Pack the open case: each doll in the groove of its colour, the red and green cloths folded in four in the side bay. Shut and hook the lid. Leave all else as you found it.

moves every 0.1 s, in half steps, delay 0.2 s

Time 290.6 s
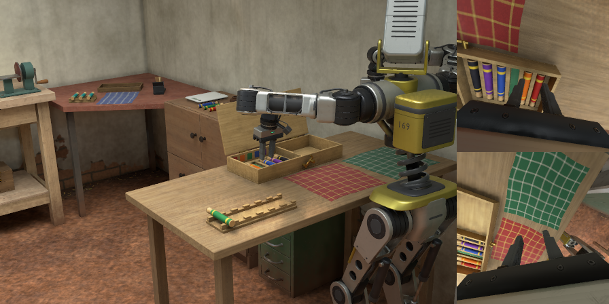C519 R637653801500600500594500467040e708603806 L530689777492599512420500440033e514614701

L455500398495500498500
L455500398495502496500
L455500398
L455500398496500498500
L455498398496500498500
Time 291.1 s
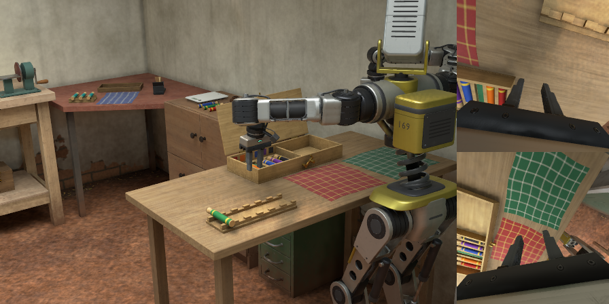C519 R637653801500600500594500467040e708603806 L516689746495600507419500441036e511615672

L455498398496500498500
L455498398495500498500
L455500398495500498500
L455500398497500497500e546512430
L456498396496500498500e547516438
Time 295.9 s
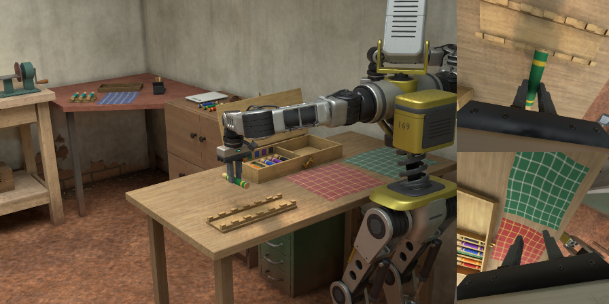C519 R637653801500600500594500467040e708603806 L501688718500600500419500441020e519617647

L537500606
L534498607
L535500605
L535500605
L535498605
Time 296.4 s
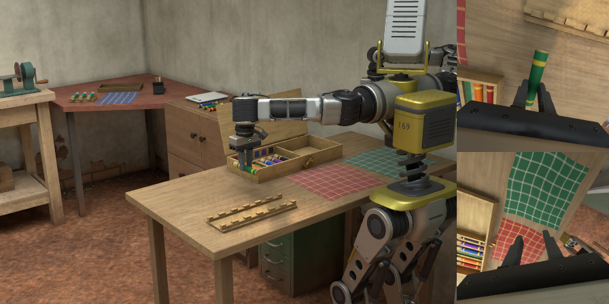C519 R637653801500600500594500467040e708604806 L510688744500600500419500441020e511614675

L535500605
L535500605502498501500
L535500605
L535498605
L535500600
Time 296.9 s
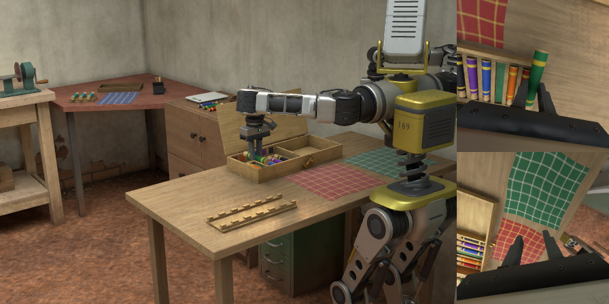C519 R637653801500600500594500467040e708604806 L520688776500600500420500440020e514615704

L532502592
L520512563
L508520532
L500514511
hold
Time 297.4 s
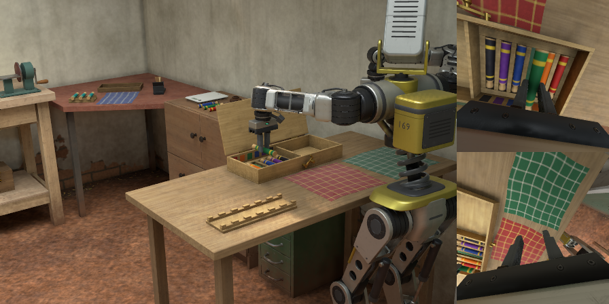C519 R637653801500600500594500467040e708604806 L528689798500600500420500440020e527618728

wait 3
L500500500
hold
hold
L500524500
L500546500
L500558500500498500500
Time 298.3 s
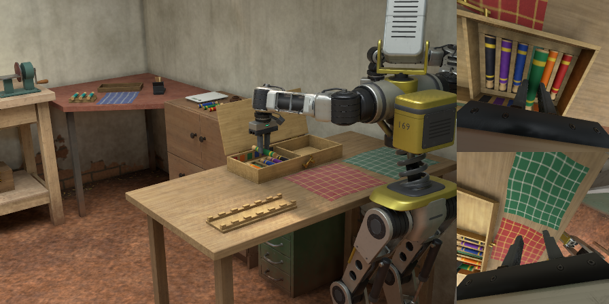C519 R637653801500600500594500467040e708604806 L528691800500600500420500440020e528620729

L500558500
L501546498
L500530500500500500510
L498514499500500500506
L500504500
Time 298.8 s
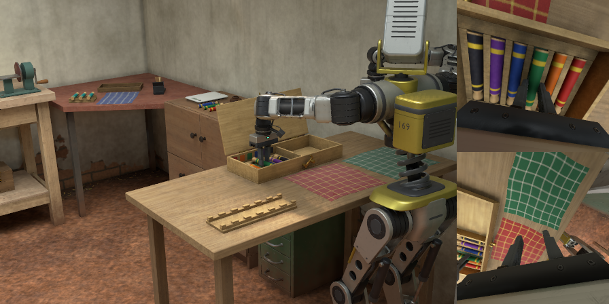C519 R637653801500600500594500467040e708604806 L529704799500600500420500440020e531627731

hold
hold
hold
hold
hold
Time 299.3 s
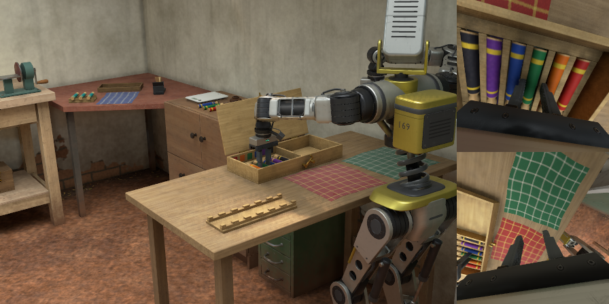C519 R637653801500600500594500467040e708604806 L528706799500600500420500440030e531628731

hold
hold
R498504499 L500476500
R495510496 L500448500e489466495
R492518492 L502420496500504500500e484450493
R490524489500504500500 L509410489500510500507
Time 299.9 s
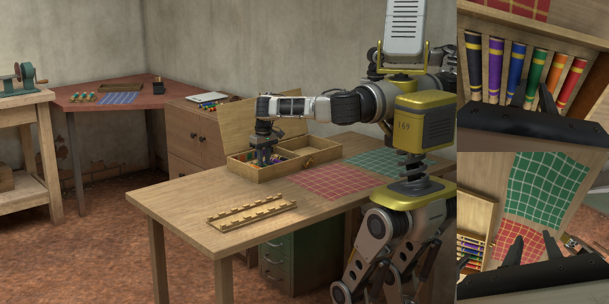C519 R636653801500600500594500467040e708604806 L529702800500600500420501440026e531627731

R485534485500514500500 L530436467500532500500
R479544482500522500500 L548472445498556499507
R478548480500526500500 L556494433498568499500
R478548480499528502500 L556502431500570500500
R478546480499528502500 L559506430500570500500
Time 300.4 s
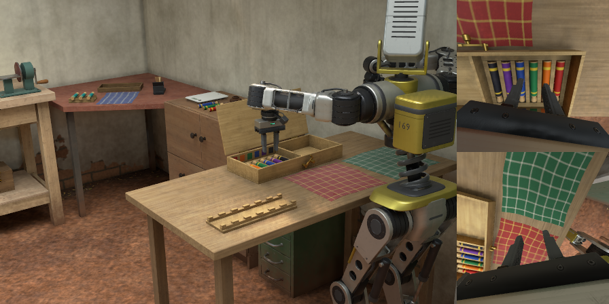C519 R632663797500600500590500456040e704606808 L536687791500600500406500466038e524616723

R478546480500528500500e472508510 L558506432498570499500
R480548480500528500500 L558504432498568499500
R479546482502528501500 L558504432498568499503
R478546480500528500500 L558504432498570499500
R478546480500526500500 L557504433498568499500e494494484
